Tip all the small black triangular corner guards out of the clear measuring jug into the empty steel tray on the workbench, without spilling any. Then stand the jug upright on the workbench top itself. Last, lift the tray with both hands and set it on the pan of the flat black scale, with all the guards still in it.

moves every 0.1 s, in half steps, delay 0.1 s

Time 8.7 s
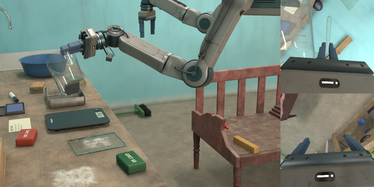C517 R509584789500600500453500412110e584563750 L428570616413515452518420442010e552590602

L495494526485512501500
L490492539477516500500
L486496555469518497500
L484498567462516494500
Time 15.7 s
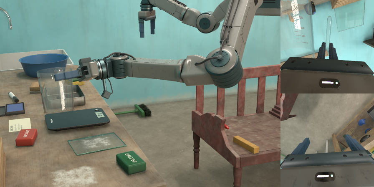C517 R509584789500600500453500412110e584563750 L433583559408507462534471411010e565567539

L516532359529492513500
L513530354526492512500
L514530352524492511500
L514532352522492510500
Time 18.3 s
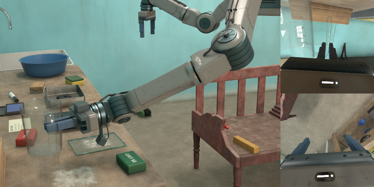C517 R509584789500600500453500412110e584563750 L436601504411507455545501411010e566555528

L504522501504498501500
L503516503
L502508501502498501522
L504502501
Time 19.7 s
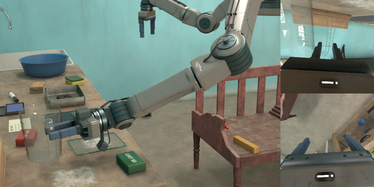C517 R509584789500600500453500412110e584563750 L439606505411507455546503411036e567557529

L581492557503502492500
L587492577506502485500
L585496599509504476500
L580500619512506466500
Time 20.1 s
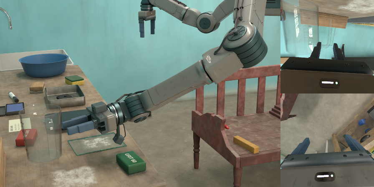C517 R509584789500600500453500412110e584563750 L451605516411514456545502411036e574548521

L575504634516508457500
L572506641517510453500
L570506645519510449500
L572506646520510450500
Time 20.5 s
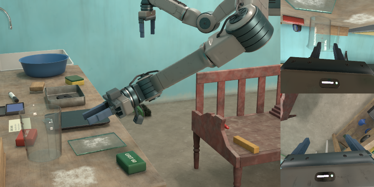C517 R509584789500600500453500412110e584563750 L462606537416538462541500409036e573537515

L572504646520510450500
L570504645520508452500
L555504641517508455500
L534504640515508459500
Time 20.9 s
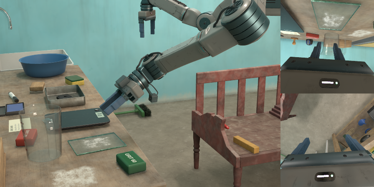C517 R509584789500600500453500412110e584563750 L473607559427562470537499407036e571537516

L501504637512508466500
L469504636512506473500
L442504634509504480500
L426504633508504484500
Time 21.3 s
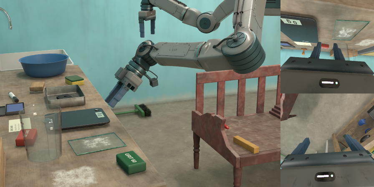C517 R509584789500600500453500412110e584563750 L471609580438575477535499406036e572564532

L418506632506504485500
L416504629506504485500
L417504629506504485500
L417504627506504485500
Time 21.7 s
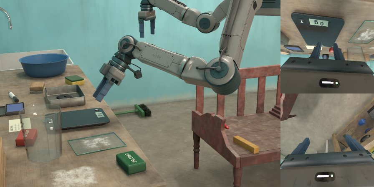C517 R509584789500600500453500412110e584563750 L459610598444580480533499406036e565581555

L417504627507504486500
L417504627507504488500
L417502627507504488500
L418502625505502487500
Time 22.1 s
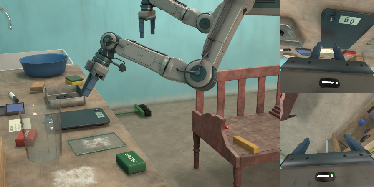C517 R509584789500600500453500412110e584563750 L443612620451586484531500405036e549587590

L423502617505502487500
L432502605504502489500
L449500581503502492500
L466498558504502495500
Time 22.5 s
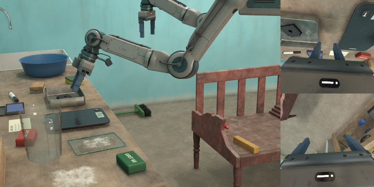C517 R509584790500600500453500412110e584563750 L431613638457589487530500405036e537581610

L482498532
hold
hold
L502496501500500500500
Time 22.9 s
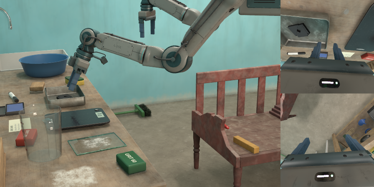C517 R509584789500600500453500412110e584563750 L429613642458590488529501404036e535579614

hold
hold
L499506497
L493518495
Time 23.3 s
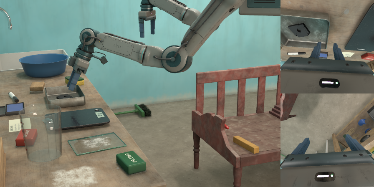C517 R509584789500600500453500412110e584563750 L429613642458590488529501404036e535579614

L486536493
L480550491498500499500
L476558489
L477556492
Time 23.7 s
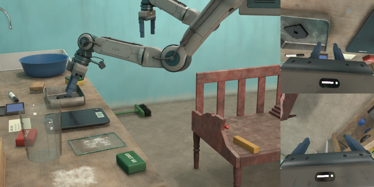C517 R509584789500600500453500412110e584563750 L426620641458590487529500404036e533578615

L483544494
L489528496
hold
L499504497
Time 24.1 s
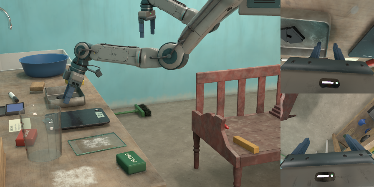C517 R509584789500600500453500412110e584563750 L423626640459590487529500404036e531576616

hold
L503498499500500500464
hold
hold
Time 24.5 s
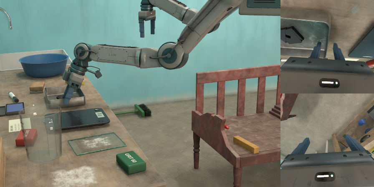C517 R509584789500600500453500412110e584563750 L423627640459590487529500404033e531576616

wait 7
L503498499
hold
hold
L506498507500504500500
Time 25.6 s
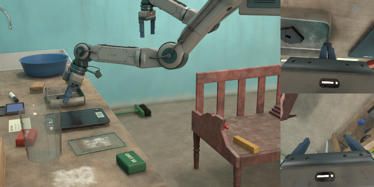C517 R509584789500600500453500412110e584563750 L423627640459590487529500404002e531576616

L510498514500506500500
L517500534500514500500
L526500552500522500500
L535500573500528500500
L540500587500534500500
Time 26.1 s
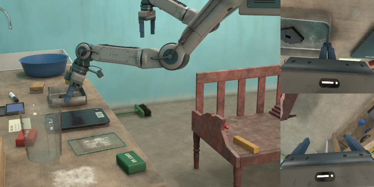C517 R509584789500600500453500412110e584563750 L424627643458590489524500403002e533577617

L544500595500536500500
L545500597500538500500
L541500592500536500500
L536498581500532500500
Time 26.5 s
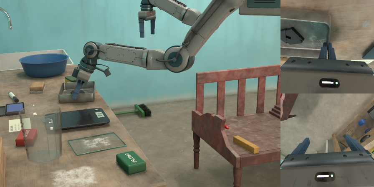C517 R509584789500600500453500412110e584563750 L430627657456590497506500400003e538580622

L528498563501524498500
L520498544500516500533
L512498526500510500500
hold
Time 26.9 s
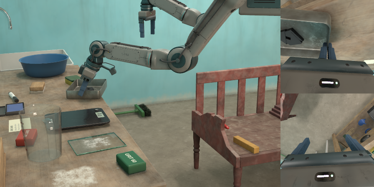C517 R509584790500600500453500412110e584563750 L435627668456590504491500400003e542582627

hold
hold
L503496499
hold
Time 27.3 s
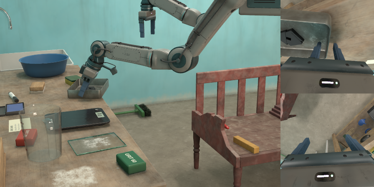C517 R509584790500600500453500412110e584563750 L436627669456590504490500401036e542582628

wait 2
L507488498
L511476498500500500540
L519458494500502500540
L524442486499504497540
